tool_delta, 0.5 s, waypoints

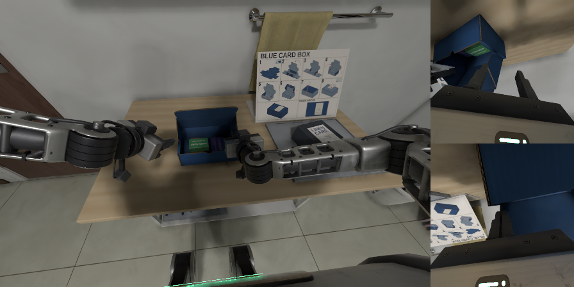R 72 374 379, -14 36 92, -99 3 -16, 2. L -164 323 313, 20 64 74, -84 -27 46, 60. Base. Head -6 49. Camera 474, 0 75 66, 100 0 0

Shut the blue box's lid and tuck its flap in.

R500500500500500500498 L436533476535539551500 B500500500
